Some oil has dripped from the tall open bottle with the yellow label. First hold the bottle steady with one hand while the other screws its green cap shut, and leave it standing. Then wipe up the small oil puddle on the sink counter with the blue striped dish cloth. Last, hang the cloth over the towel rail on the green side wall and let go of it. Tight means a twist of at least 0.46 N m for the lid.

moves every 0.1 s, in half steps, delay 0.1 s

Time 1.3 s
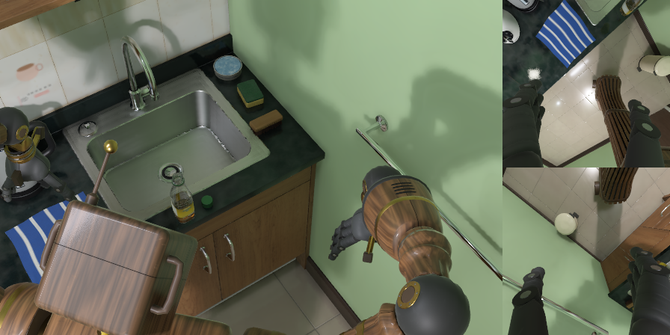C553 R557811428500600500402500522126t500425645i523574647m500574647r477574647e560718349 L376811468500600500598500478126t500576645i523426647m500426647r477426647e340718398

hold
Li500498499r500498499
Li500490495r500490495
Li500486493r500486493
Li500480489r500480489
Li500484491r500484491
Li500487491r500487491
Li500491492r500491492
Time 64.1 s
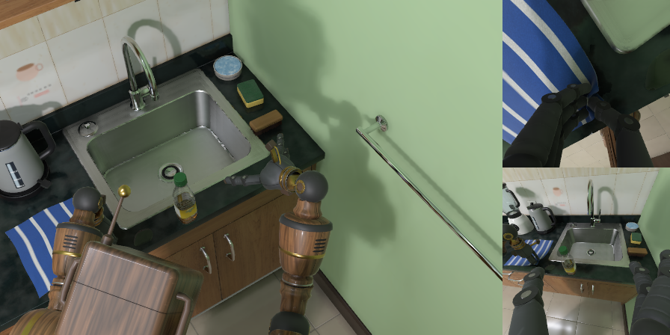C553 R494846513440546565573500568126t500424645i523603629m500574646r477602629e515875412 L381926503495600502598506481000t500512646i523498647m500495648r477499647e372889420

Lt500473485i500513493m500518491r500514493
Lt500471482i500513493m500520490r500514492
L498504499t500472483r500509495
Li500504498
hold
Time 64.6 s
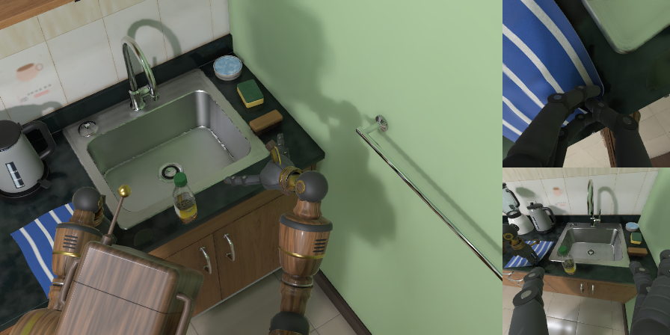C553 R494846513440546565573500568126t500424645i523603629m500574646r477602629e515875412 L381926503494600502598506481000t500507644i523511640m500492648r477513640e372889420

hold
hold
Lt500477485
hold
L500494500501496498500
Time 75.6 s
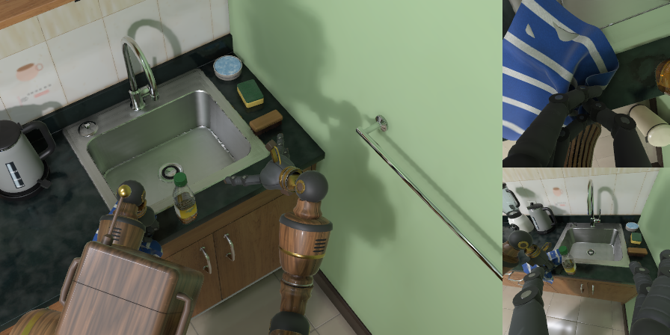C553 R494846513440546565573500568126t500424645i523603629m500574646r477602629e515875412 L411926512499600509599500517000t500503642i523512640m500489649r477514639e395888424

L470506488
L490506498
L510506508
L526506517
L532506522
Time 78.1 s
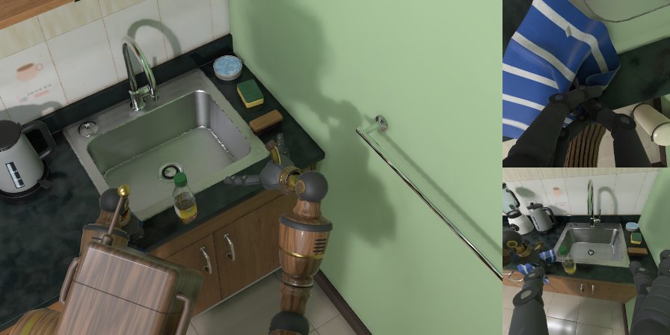C553 R494846513440546565573500568126t500424645i523603629m500574646r477602629e515875412 L401926505499600509599500517000t500503642i523512640m500489649r477514639e386891419

hold
hold
hold
hold
Rt500508500m500491500 L496488499504506501500
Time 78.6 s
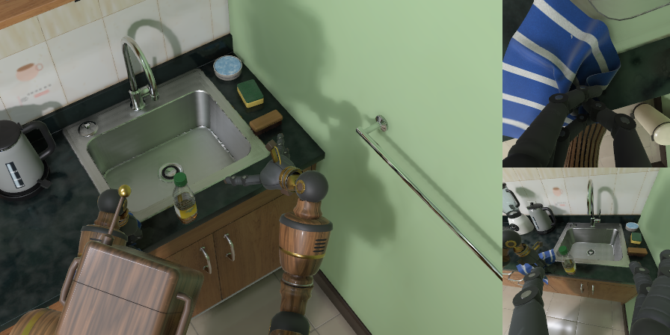C553 R494846513440546565573500568126t500424645i523603629m500574646r477602629e515875412 L401926505499600509599500517000t500503642i523512640m500489649r477514639e386892419

Rt500512500m500487500 L497470497510512502500
Rm500488500 L503452497515516500500
Rt500509499m500489500 L511444494518520499500
Rt500507499m500488500 L523444492517522496500
Rt500507500m500488500 L535446488517526494500
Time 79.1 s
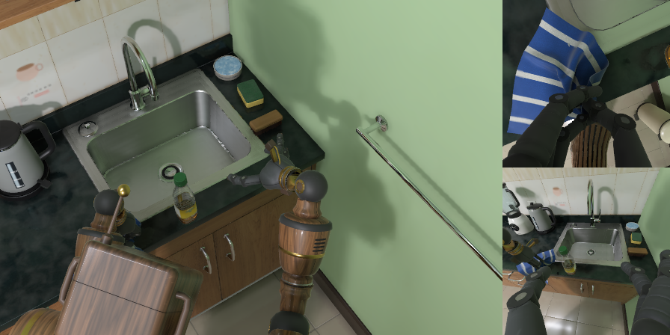C553 R494846513440547565573500568107t500436645i523603629m500560647r477602629e515875412 L401917504500598519600499505000t500503642i523512640m500489649r477514639e384893416

Rt500507500m500489500 L544446487518528492500
Rt500507500m500495500 L548446487517530490500
Rt500508500m500495500 L549446485517530490500m500527488
Rt500508500 L549448485517530490500
Rt500502500m500498500 L551448486517530490500
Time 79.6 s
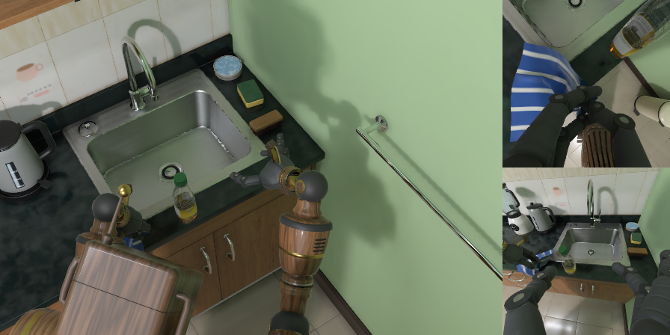C553 R494846513440547565573500568084t500445645i523603629m500547647r477602629e515875412 L414902501515593534597493477000t500501641i523512640m500488650r477514639e387895412

Rt500505500i500498502m500486499r500498502 L551448486517530490500
Rt500501500i500500501m500499500r500501500 L549448485515530489500
Rt500504500m500502500 L549448485515530489500
Rt500503499 L550446488517530490500
L550448488518530488500
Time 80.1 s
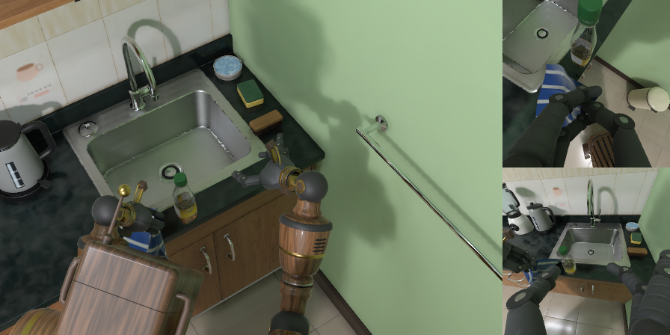C553 R494846513440547565573500568074t500450645i523603629m500541647r477603629e515875412 L428887497534584541586490449000t500500641i523512640m500488650r477514639e392896412

Rt500502500i500502498m500501500 L549448485518530488500
Rt500501500i500502498 L549448485517530490500
L550448488517530490500
L550448488517530490500i500501500
L551446490518530488500
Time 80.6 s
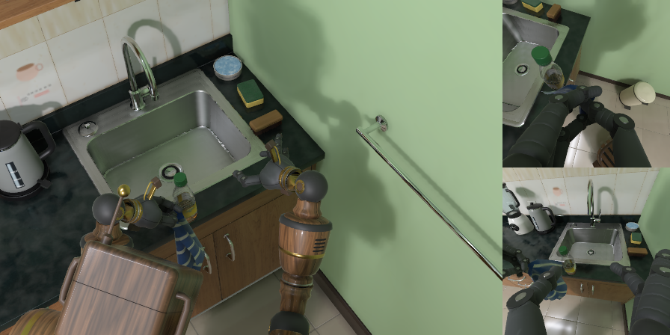C553 R494846513440547565573500568074t500453645i523601631m500545647r477603629e515875412 L442872494554573542566493426000t500500641i523512640m500488650r477514639e398894414

Ri500503497 L555446498518528488500
L558448523516518487500
L560450550513506488500
L557458568509498488500
L550466578509492488500
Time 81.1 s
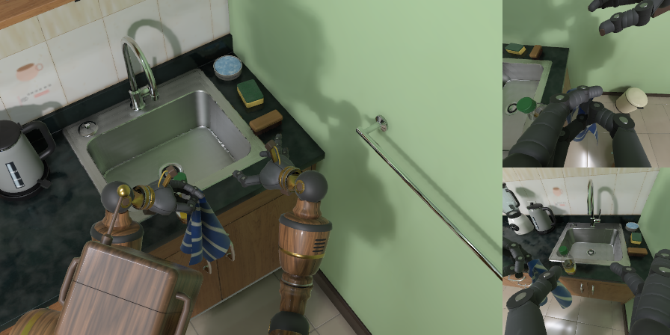C553 R494846513440547565573500568074t500453645i523601631m500545647r477603629e515875412 L458858498569560540550500413000t500499640i523513640m500487650r477514639e408888420

L545470581506490490500
L543470575506488490500
L538474567506490491500
L532480554505492493500m500529487
L522484541504492495500t500483489
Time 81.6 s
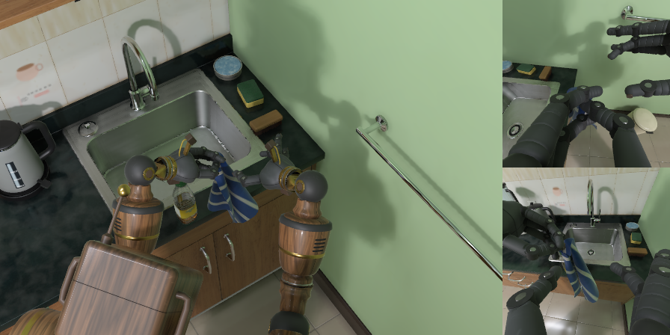C553 R494846513440547565573500568074t500453645i523601631m500545647r477603629e515875412 L471849519571551548556499417000t500499640i523513640m500487650r477514639e417878429

L514488529504494495500
L507494514
hold
L500498500
hold
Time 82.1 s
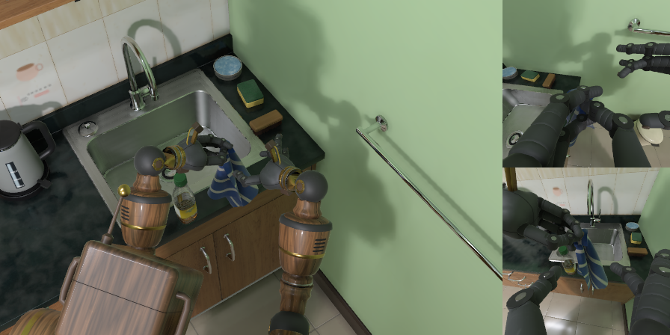C553 R494846513440547565573500568074t500453645i523601631m500545647r477603629e515875412 L475847526571547552559499419000t500499640i523513640m500487650r477514639e419874432

L500498500500498500500
hold
L499500497
hold
hold
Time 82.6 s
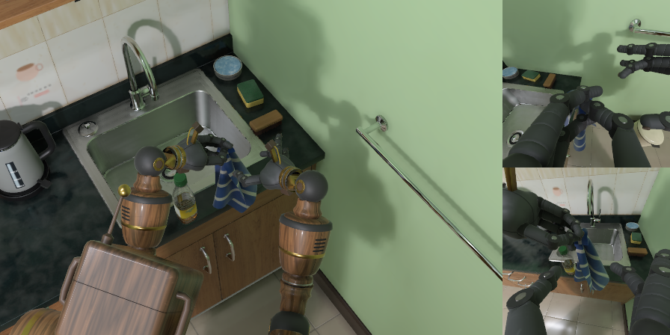C553 R494846513440547565573500568074t500453645i523601631m500545647r477603629e515875412 L475847526571547552560499420000t500499641i523513640m500487651r477514639e419875432

L500498500
hold
hold
hold
hold
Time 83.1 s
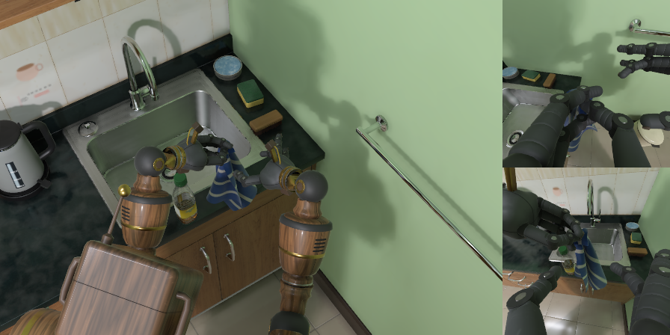C553 R494846513440547565573500568074t500453645i523601631m500545647r477603629e515875412 L475847526571547552560499420000t500499641i523513640m500487651r477514639e419875432

hold
hold
hold
hold
hold
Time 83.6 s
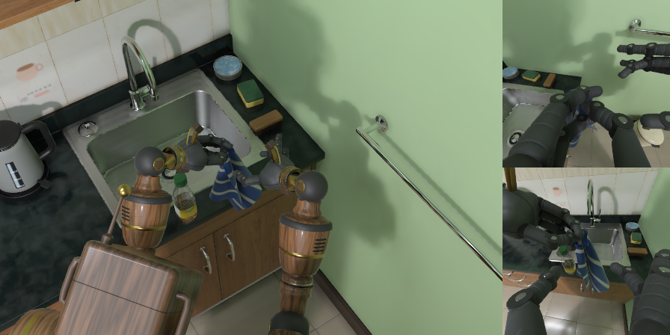C553 R494846513440547565573500568074t500453645i523601631m500545647r477603629e515875412 L475847526571547552560499420000t500499641i523513640m500487651r477514639e419874432

hold
hold
hold
hold
hold
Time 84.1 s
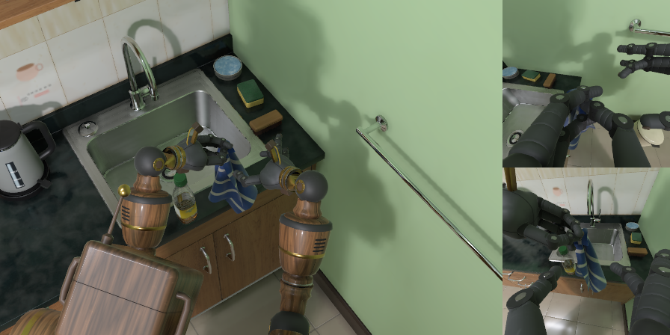C553 R494846513440547565573500568074t500453645i523601631m500545647r477603629e515875412 L475847526571547552560499420000t500499641i523513640m500487651r477514639e419875432

hold
hold
hold
hold
hold
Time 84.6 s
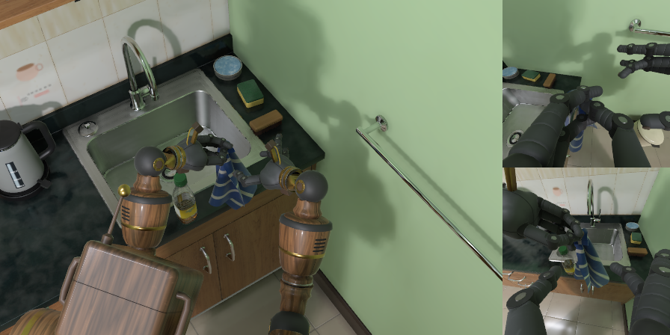C553 R494846513440547565573500568074t500453645i523601631m500545647r477603629e515875412 L475847526571547552560499420000t500499641i523513640m500487651r477514639e419875432

hold
hold
hold
hold
hold
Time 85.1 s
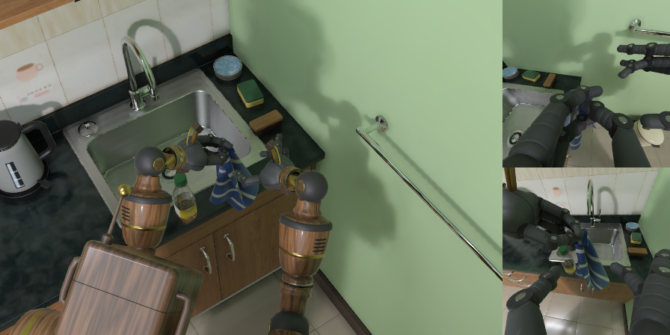C553 R494846513440547565573500568074t500453645i523601631m500545647r477603629e515875412 L475847526571547552560499420000t500499641i523513640m500487651r477514639e419875432

hold
hold
hold
hold
hold
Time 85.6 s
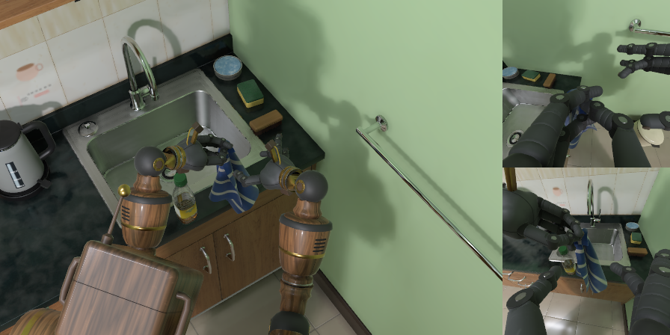C553 R494846513440547565573500568074t500453645i523601631m500545647r477603629e515875412 L475847526571547552560499420000t500499641i523513640m500487651r477514639e419875432

hold
hold
hold
hold
hold
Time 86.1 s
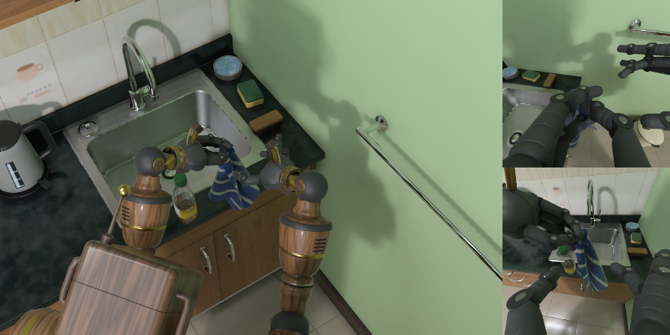C553 R494846513440547565573500568074t500453645i523601631m500545647r477603629e515875412 L475847526571547552560499420000t500499641i523513640m500487651r477514639e419875432

R486510514
R471522529
R460528540
R457532543
R457532543
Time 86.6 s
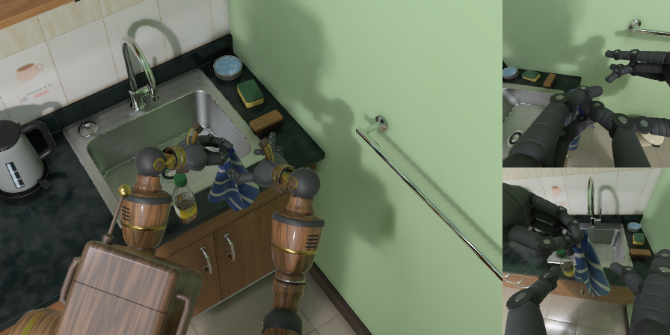C553 R489850519440547565573501568074t500453645i523601631m500545647r477603629e510874414 L475847526571547552560499420000t500499641i523513640m500487651r477514639e419875432

R461528538501502498500
R468522530
R477516521
R489508511
hold
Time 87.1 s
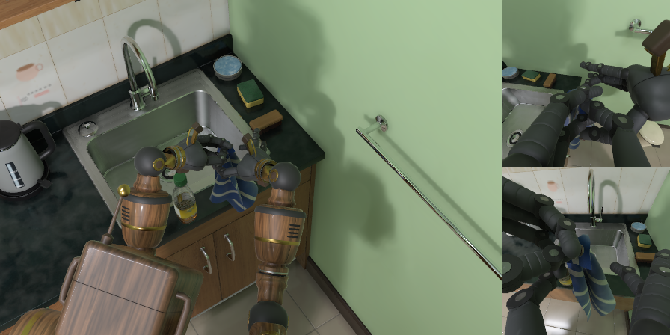C553 R479858529440547565574500568074t500453645i523601631m500545647r477603629e502871416 L475847526571547552560499420000t500499641i523513640m500487651r477514639e419875432

hold
hold
hold
hold
hold
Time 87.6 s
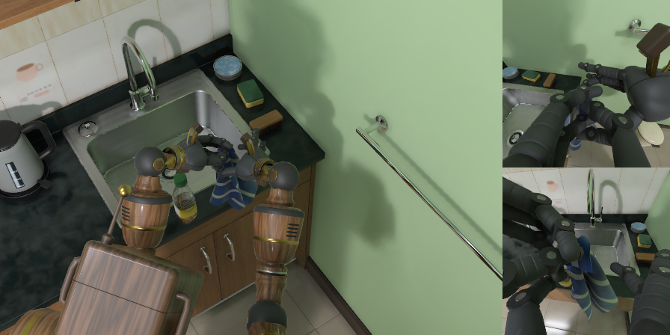C553 R479858529440547565574500568074t500453645i523601631m500545647r477603629e502871416 L475847526571547552560499420000t500499641i523513640m500487651r477514639e419875432

hold
hold
hold
Rt500516500m500486500
Rt500520501m500489501
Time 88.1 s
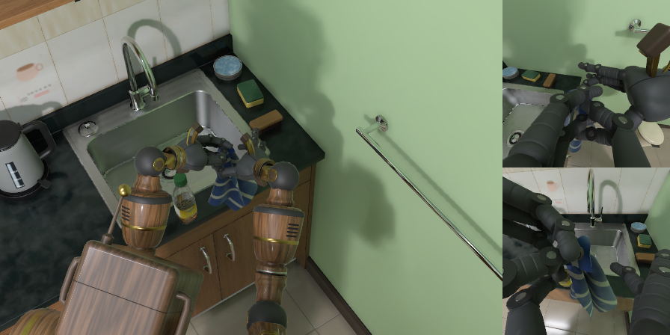C553 R479858529440547565574500568074t500453645i523601631m500545647r477603629e502871416 L475847526571547552560499420000t500499641i523513640m500487651r477514639e419875432

Rt500519501m500489501
Rt500518500m500490501
Rt500516499m500489500
Rm500489500
Rm500489499 Lt500485490i500499500m500528488r500498501
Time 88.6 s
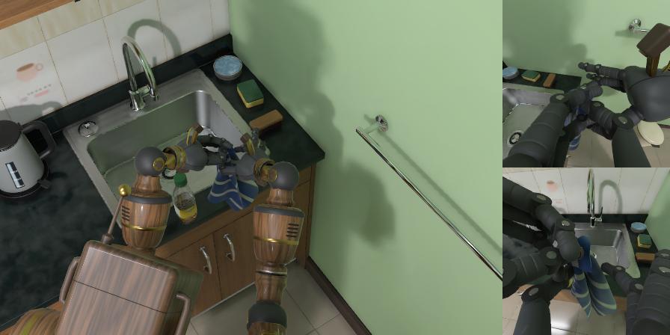C553 R479858529440547565574500568035t500476646i523601631m500529648r477603629e502871416 L475847526571547552560499420000t500499641i523513640m500487651r477514639e419875432

Rm500489499 Lt500490494i500496502m500525490r500496502
Lt500496498i500494504m500521492r500493504
Li500494504
hold
hold
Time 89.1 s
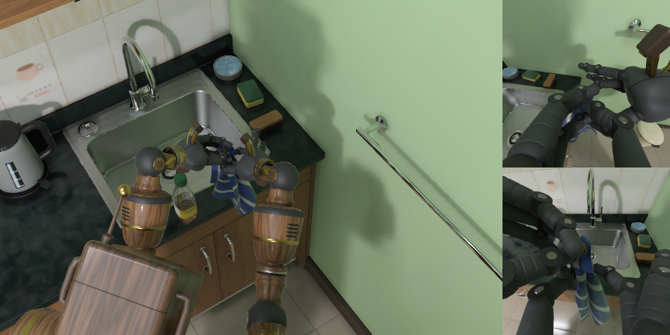C553 R479858529441547565574500567015t500483645i523601631m500515647r477603629e502871416 L475846526571547552560499420000t500500641i523509643m500487651r477509642e419874432

hold
hold
hold
hold
hold
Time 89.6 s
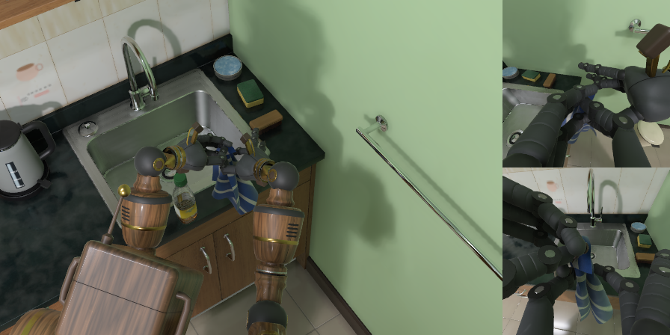C553 R479858529440547565574500567014t500483645i523601631m500515647r477603629e502871416 L475847526571547552560499420000t500500641i523507644m500487651r477508643e419874432

hold
hold
hold
hold
hold
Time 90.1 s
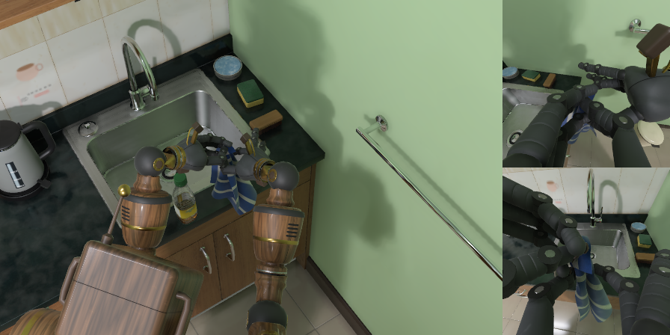C553 R479858529441547565574500567014t500483645i523601631m500515647r477603629e502871416 L475847526571547552560499420000t500500641i523507644m500487651r477508643e419874432

hold
Rt500505500i500502498m500495500
hold
Rt500505500m500495500
Rt500506500m500494500
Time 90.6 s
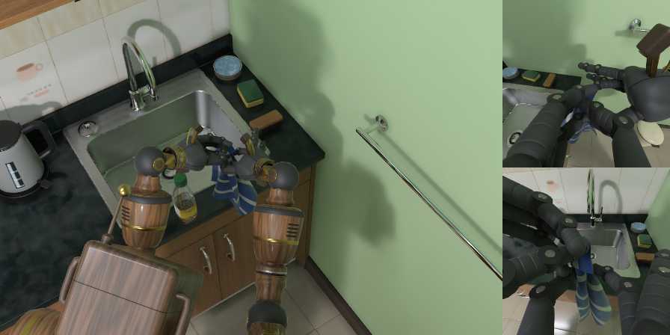C553 R479858529440547565574500568009t500485645i523600631m500512647r477603629e502871416 L475847526571547552560499420000t500500641i523507644m500487651r477507643e419874432

Rt500506500m500494500
Rt500506500m500494500
Rt500507499m500494499
Rt500508499m500492499 Lt500493496i500501499m500522491r500502498
Rt500509498 Lt500490495i500503498m500523490r500504498
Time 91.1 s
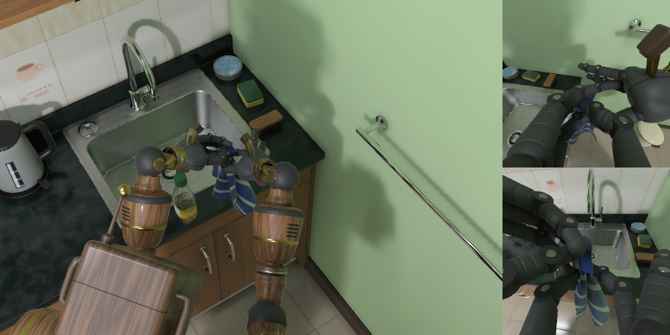C553 R479858529441547565574500567001t500489646i523600632m500508648r477603629e502871416 L475847526571547552560499420000t500500641i523507644m500487651r477506644e419874432

Rt500514494i500501499m500481491r500497502 Lt500488493i500504498m500525489r500505497
Rt500525486i500498501m500466478r500494505 Lt500485491i500505497m500526488r500507496
R500498500t500533479i500495504m500456466r500494505 Lt500483489i500505497m500528487r500508495
Ri500494505r500494505 Lt500483488m500529486
Ri500495503r500494505
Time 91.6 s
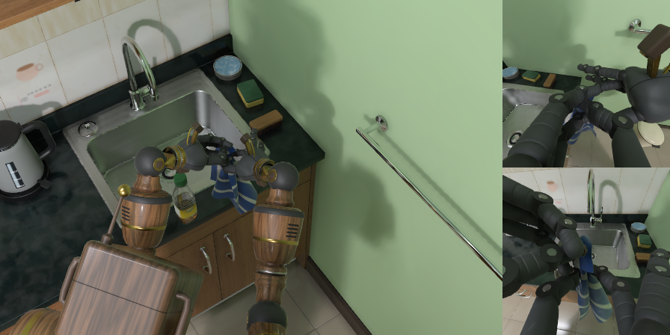C553 R479858529441547565574500568000t500490647i523596635m500507648r477599632e502871416 L475847526571547553560499420000t500499641i523512641m500487651r477508643e419874432

Ri500497502r500494505
Ri500497502r500493505
Ri500494503r500493504
Ri500495503r500496503
Rr500495503
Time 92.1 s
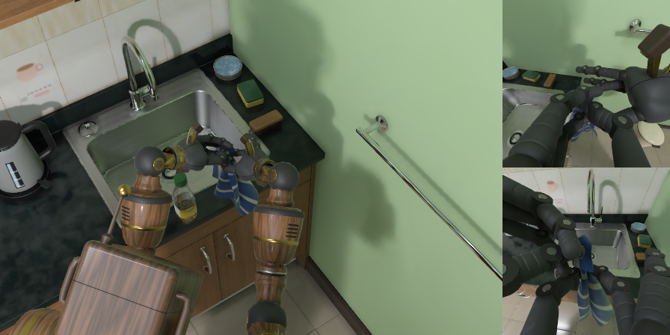C553 R479858529440547565574500568000t500490647i523589640m500507648r477589640e502871416 L475846526571547553560500420000t500498640i523514639m500487651r477509642e419874432

Ri500495502r500495503
Ri500496502r500498501
Rt500532480i500496502r500499501
Ri500496502r500498501
Rr500499500
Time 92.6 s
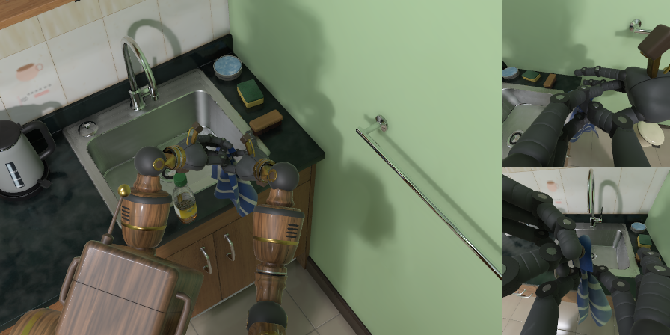C553 R479858529440547565574500568000t500490647i523582643m500507648r477585642e502871416 L475846526571547553560500420000t500498640i523514639m500487651r477509642e419874432

Rr500502499
Ri500498501r500500499
Rr500498501
Rr500499500
Rr500497501
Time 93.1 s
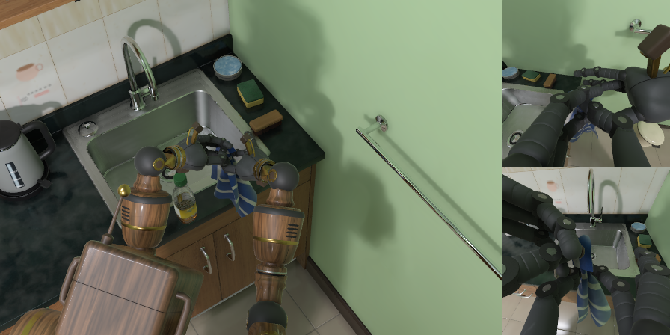C553 R479858529440547565574500568000t500490647i523578645m500507648r477583643e502871416 L475846526571547553560500420000t500498640i523514639m500487651r477509642e419874432

hold
Rr500496502 Lt500485490i500499501m500528488r500503498
Rr500496502 Lt500498497i500487504m500515492r500491502
Lt500519503i500472507m500493497r500475505
Lt500530504i500461506m500483497r500468505
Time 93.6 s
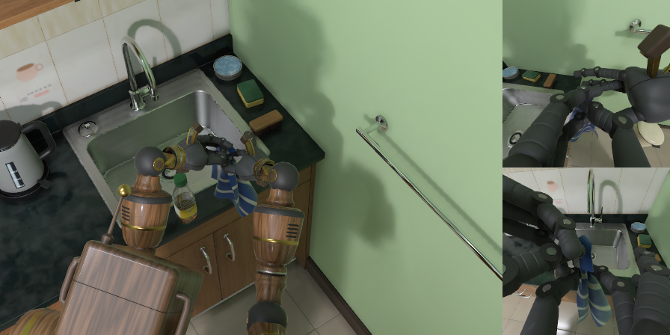C553 R479858529440547565574500568000t500490647i523578645m500507648r477580644e502871416 L475846526571547553560499420000t500499640i523512640m500487651r477508642e419874432

Rr500499500 Lt500533505m500482496r500465503
Li500479501m500487498r500478501
Lt500511501r500489500
Lm500499500r500497500
hold
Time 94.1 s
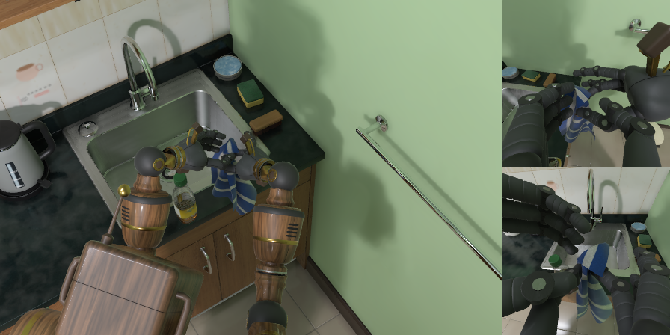C553 R479858529440547565574500568000t500490647i523578645m500507648r477577645e502871416 L475847526571547552560499420042t500530645i523473646m500471646r477471647e419875432

hold
hold
hold
hold
hold
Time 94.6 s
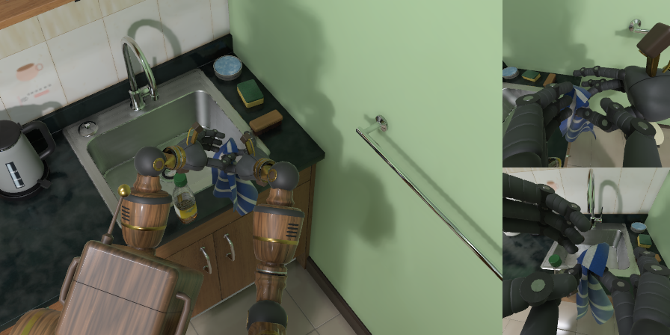C553 R479858529440547565574500568000t500490647i523578645m500507648r477577645e502871416 L475847526571547552560499420042t500531645i523471646m500471647r477471647e419875432

hold
hold
hold
L485486490
R503498497 L471472480
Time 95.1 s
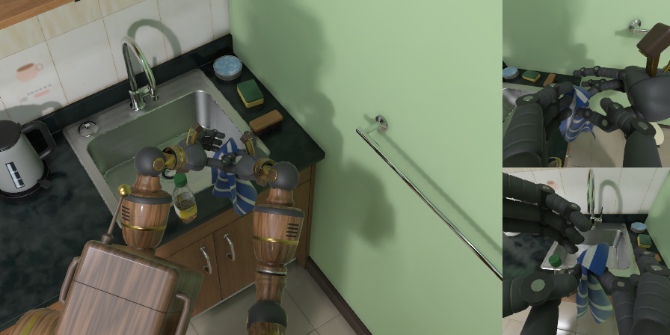C553 R479858529440547565574500568000t500490647i523578645m500507648r477577645e502871416 L475847526571547552560499420042t500531645i523471646m500471647r477471647e419875432

R519496486 L458470475
R536494474 L447474477
R547486469502504501500 L437480479499496502500
R552474471502508501500 L427486484499494502500
R554452472504514501500 L419494487499494502500
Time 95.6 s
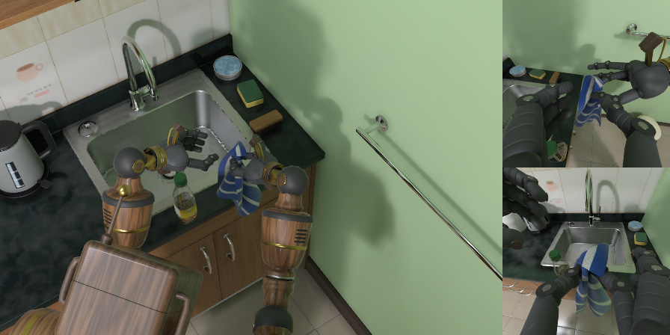C553 R486857525441547566575500566000t500490647i523578645m500507648r477577645e507874414 L463840520570548554561500421042t500531645i523471646m500471647r477471647e411876434

R554434472506520502500 L416498490499494502500
R554422472507526503500 L419498491499494502500
R556416473509528504500 L428498492499494502500
R556414473509528504500 L444498495499494502500
R555412475507530503500 L458498496
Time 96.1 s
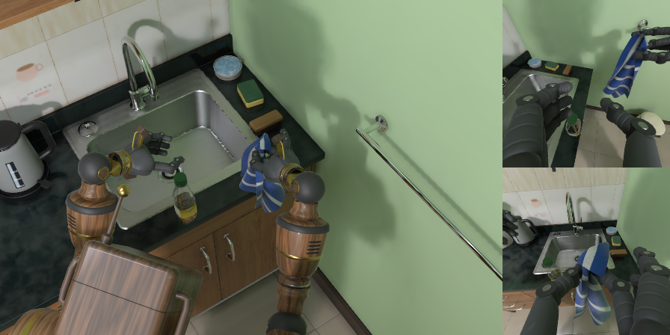C553 R502838517455541579587498550000t500490647i523578645m500507648r477577645e515875412 L441839518565549557566500425042t500531645i523471646m500471647r477471647e388879435

R555414475507530505500 L477498497
R555414475509530504500
R557414476509530504500 L500500500
R557412476507530503500
R558416474507530503500
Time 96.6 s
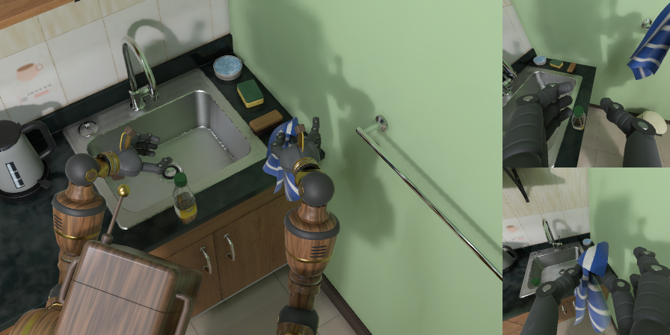C553 R518814510478533592597499523000t500491646i523578645m500507648r477577645e521870415 L435839517564550558567500426042t500531645i523471646m500471647r477471647e381879435

R561420473507532503500
R568430469504534501500
R576438466502536501500
R581446466500538500500
R584450467501538498500
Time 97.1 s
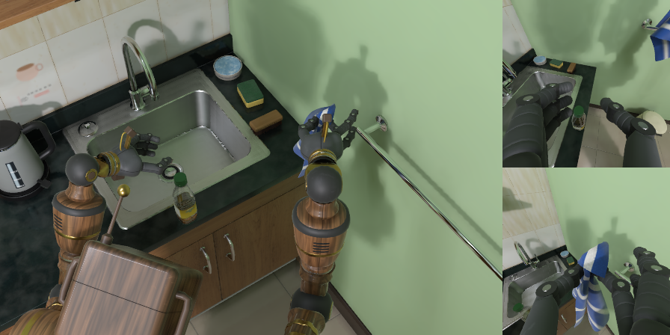C553 R537793503507528596600501492000t500491646i523578645m500507649r477577645e529859421 L435839517564550558567501426042t500531645i523471646m500471647r477471647e381879435

R582450466501538498500
R583450464500538500500
R582452466500538500500
R582452466500538500500
R581454470500538500500
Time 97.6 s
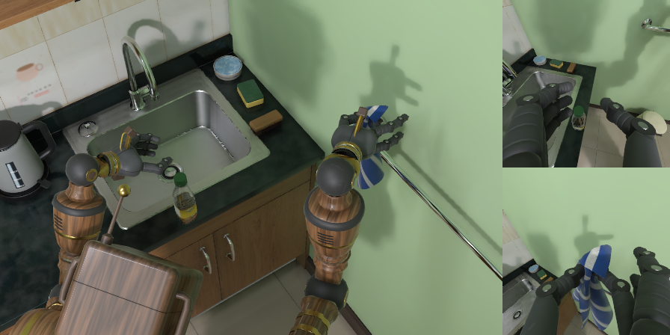C553 R561780493540528587591500458000t500491646i523578645m500508649r477577645e537847423 L435839517564550558567501426042t500531645i523471646m500471647r477471647e381879435

R576460477498534499500
R562470486499528497500
R552478495501524498500
R546488508500520500500
R546496520500516500500
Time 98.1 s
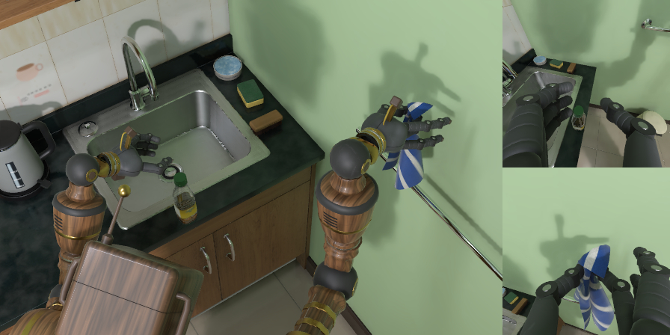C553 R581770487564528572575500433000t500491646i523578645m500508649r477577645e541837425 L435839517564550558567501426042t500531645i523471646m500471647r477471647e381879435

R545500529501516498500
R544502531501516498500
R540504529500514500500
R539502526500514500500
R534500522503512499500
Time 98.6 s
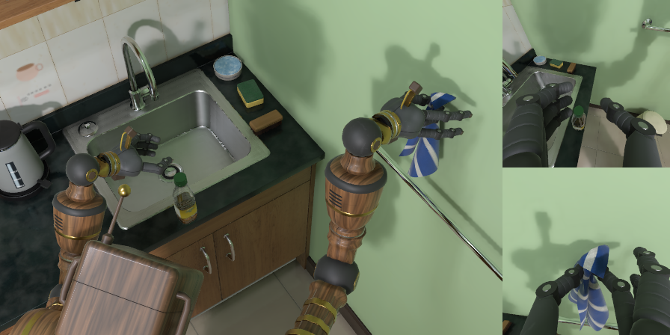C553 R593771495574528561564500423000t500492646i523578645m500508649r477577645e541833426 L435839518564550558567501426042t500531645i523471646m500471647r477471647e381879435

R526500517501510498500
R514500508
hold
hold
hold
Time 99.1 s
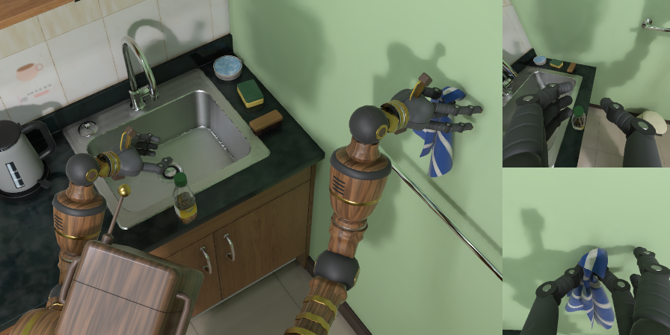C553 R600771498578528556558499419000t500492646i523578645m500508649r477577645e541830427 L435839518564550558567501426042t500531645i523471646m500471647r477471647e381879435

hold
hold
hold
hold
R501498498
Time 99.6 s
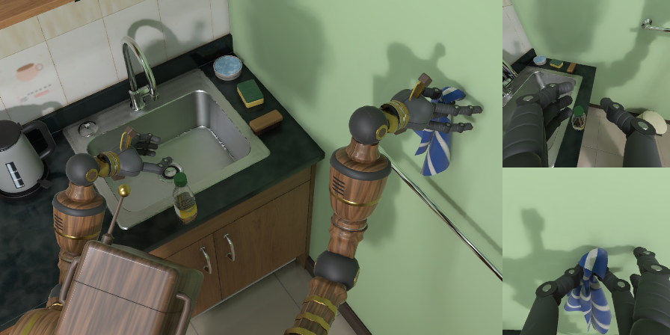C553 R599771498578528556558499419000t500492646i523578645m500508649r477577645e541830427 L435839517564550558567501426042t500531645i523471646m500471647r477471647e381879435

hold
hold
hold
hold
hold
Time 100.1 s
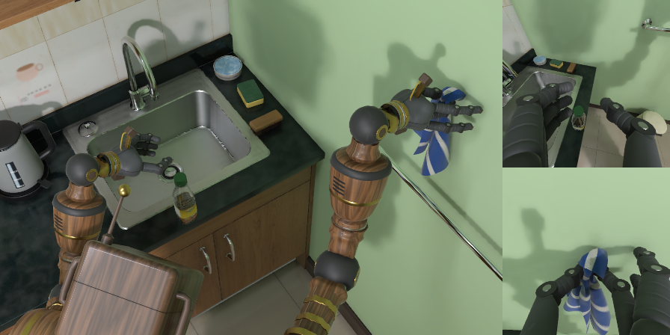C553 R600771498578528556558499419000t500492646i523578645m500508649r477577645e541830427 L435839517564550558567501426042t500531645i523471646m500471647r477471647e381879435

R500520500499500502500
R500544500499500504500
R501564498498500506500
R501576498495500507500
R498582499494500509500
